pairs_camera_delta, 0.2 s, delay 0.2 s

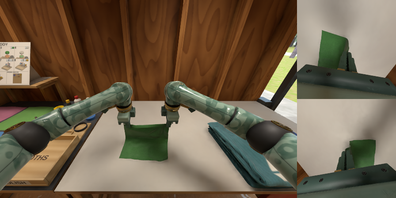R 104 131 546, -1 78 63, -1 63 -78, 3. L -106 135 546, 0 78 62, 0 -62 78, 3. Base. Head 0 29. Camera 1329, 0 -88 -48

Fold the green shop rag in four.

R: position x=+0 y=+12 z=+45 rotation rx=+0.3 ry=+0.0 rz=+0.1 grip=-3 | L: position x=+0 y=+12 z=+44 rotation rx=+0.3 ry=+0.0 rz=-0.1 grip=+3
